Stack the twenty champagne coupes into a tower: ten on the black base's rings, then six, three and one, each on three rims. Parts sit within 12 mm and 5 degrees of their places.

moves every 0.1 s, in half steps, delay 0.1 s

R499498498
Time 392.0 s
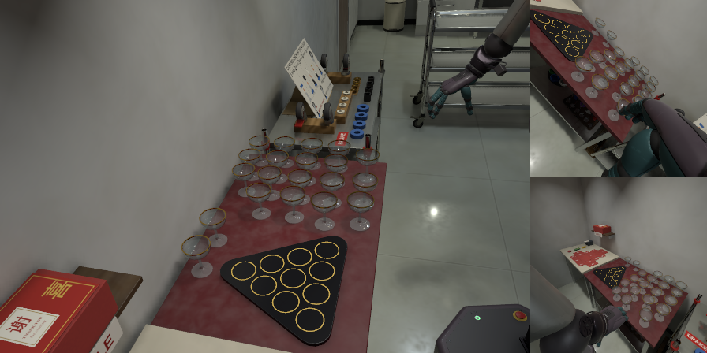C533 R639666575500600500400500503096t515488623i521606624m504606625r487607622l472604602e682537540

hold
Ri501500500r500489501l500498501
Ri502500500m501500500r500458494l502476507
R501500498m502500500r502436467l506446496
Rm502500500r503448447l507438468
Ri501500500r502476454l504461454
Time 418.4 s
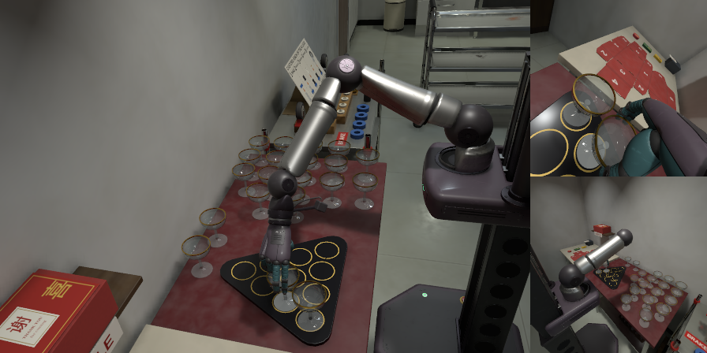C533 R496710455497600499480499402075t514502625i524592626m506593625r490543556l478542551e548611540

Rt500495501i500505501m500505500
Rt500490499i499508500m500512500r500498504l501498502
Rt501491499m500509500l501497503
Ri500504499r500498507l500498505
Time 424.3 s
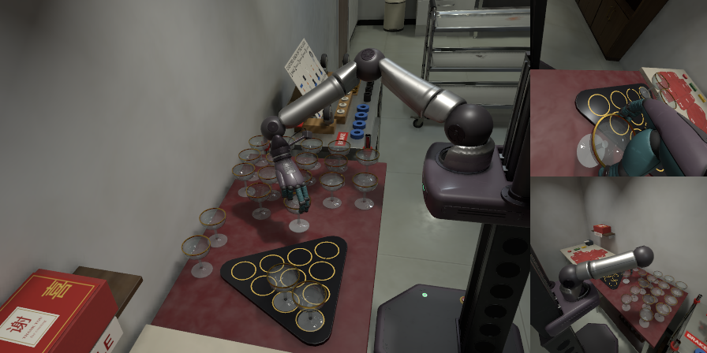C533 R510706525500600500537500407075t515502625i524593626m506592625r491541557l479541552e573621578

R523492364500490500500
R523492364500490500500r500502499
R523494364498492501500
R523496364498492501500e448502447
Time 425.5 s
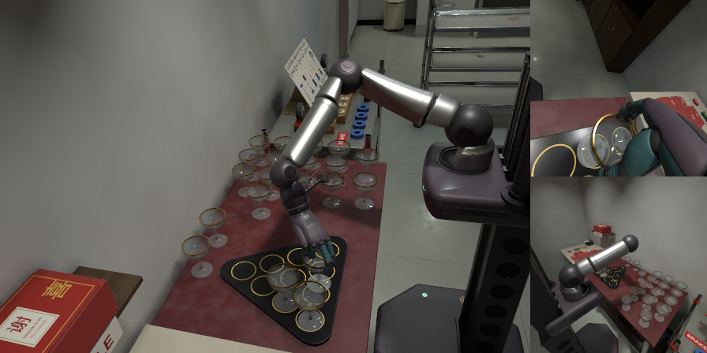C533 R519705463500600500550500413075t515502625i524592626m506592625r490543556l478542550e551617550

hold
R502498499
hold
hold
hold
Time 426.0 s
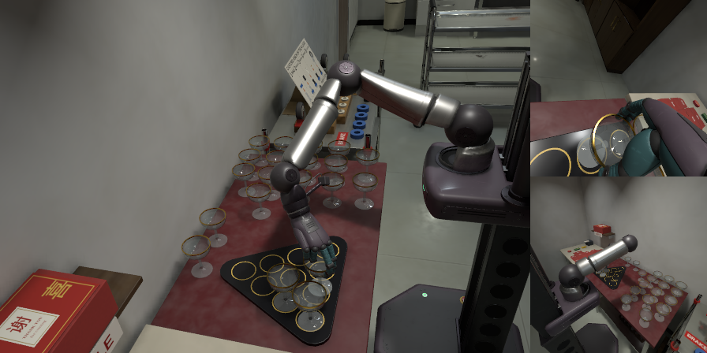C533 R519705461500600500551500414075t515502625i524592626m506592625r490543556l478542550e550618549

hold
R502498503
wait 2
R498502497500498500500
R493510492
R490518490498496501500
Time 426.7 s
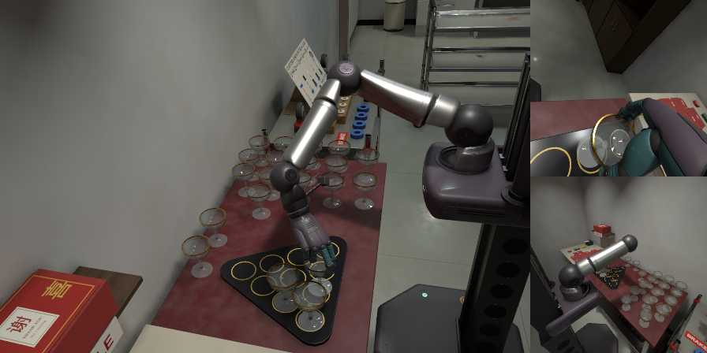C533 R519706461500600500551500414075t515502625i524592626m506592625r490543556l478542550e549618549

R492522491
R494520494
R499516498t500514500i500492500m500493499
Rt500505500i500497500m500498500
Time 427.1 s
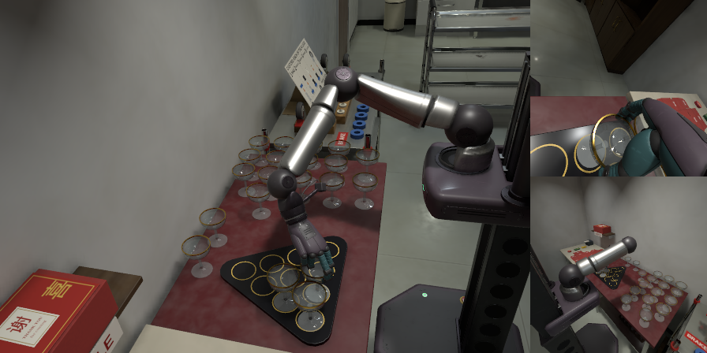C533 R517710460500600499552500415075t515502625i524592626m506592625r490543556l478542550e548621547

Rt500499500i500501500m500501500
R503498501t500497500i500504500m500503500
Rt500496500i500504500m500505500
Rt500492500i499504501m500510500r500498504l500499504
Ri500505500m500508500l500499503
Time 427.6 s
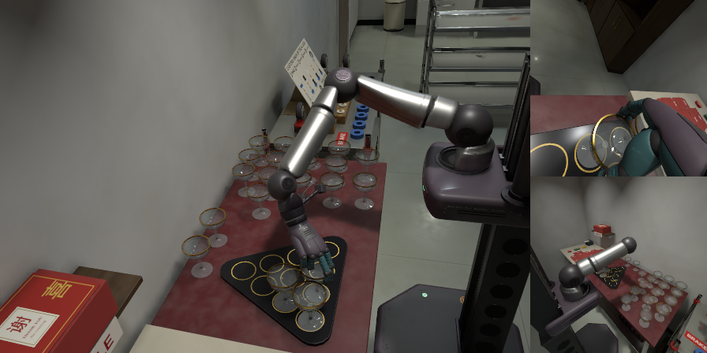C533 R517710460500600499552500415084t515498625i524596626m506596625r490543556l478542551e547622546

Ri500505500m500504500r500498507l501498506
Rr500500504l500499503
R501490502r500500503
R501476502500504500500r500500502l500500502
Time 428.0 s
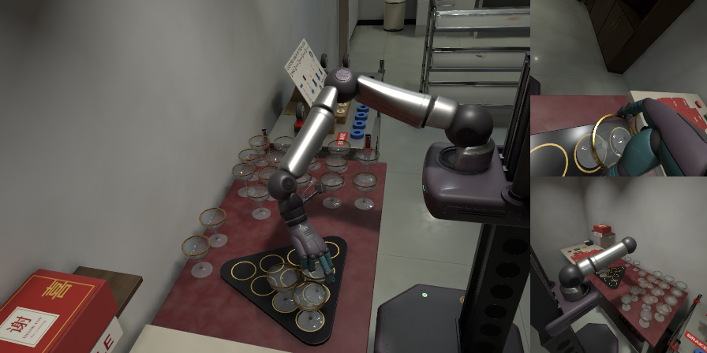C533 R517710460499600499552500415096t515492624i524602625m506603625r490541562l478540556e547622546

R503450501500510500500r500500502
R503418501500520500500r500500502e524452518
R503390501500530500500r500500502l500500502e539428524
R501370502500540500500
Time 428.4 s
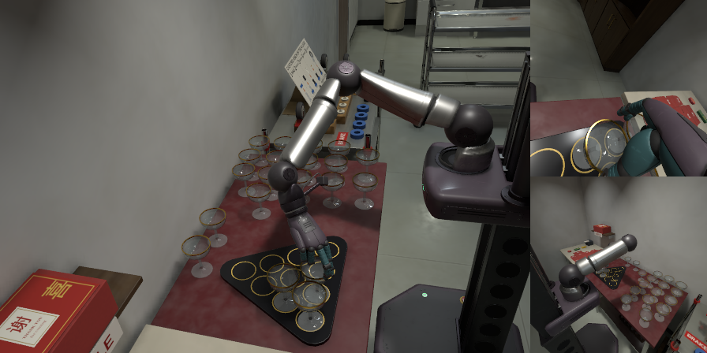C533 R517702460500600500546500411096t515492624i524602625m506602625r490541565l478540558e549617548

R503362501500544500500r500499501
R503362501499548498500l501499501
R498380504499548498500i500499500
R488408507499548498500
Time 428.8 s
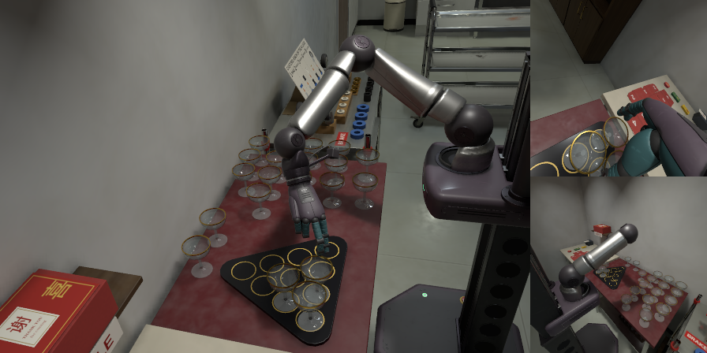C533 R517679460500600500523500403096t515492624i524602625m506602625r490540566l479539560e558601551

R468446516500548500500
R439484526500548500500
R413512537500548500500
R392530544500548500500
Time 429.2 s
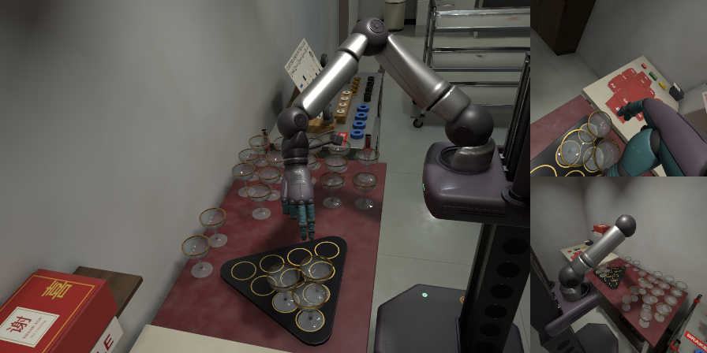C533 R511671462500600500495500400095t515492624i524601625m506602625r490540566l479539560e566591551

R380540549500548500500
R377544551500548500500
R375546552501550502500
R375546552501550502500
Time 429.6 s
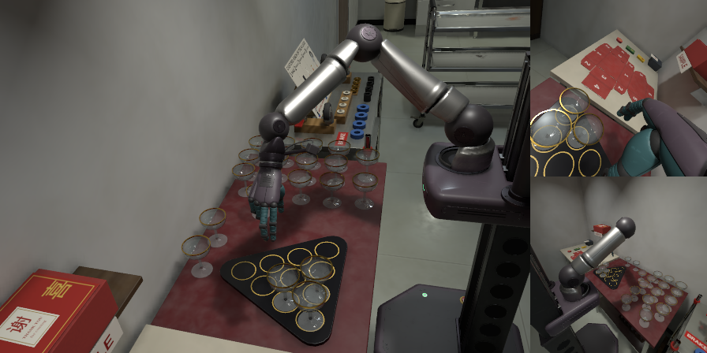C533 R491678470501600499468500405095t515492624i524601625m506602625r490540566l479539560e562594549

R376548553501548502500
R376548553501548502500
R376550553501548502500e452554465
R375552552501548502500
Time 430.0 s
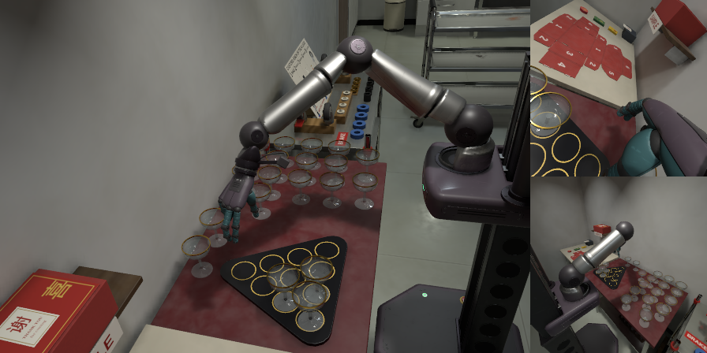C533 R470686478501600499443500418095t515492624i524601625m506602625r490540566l479539560e555600544

R377554551501548502500
R377556551501550502500
R382558548501550502500
R390560545501548502500
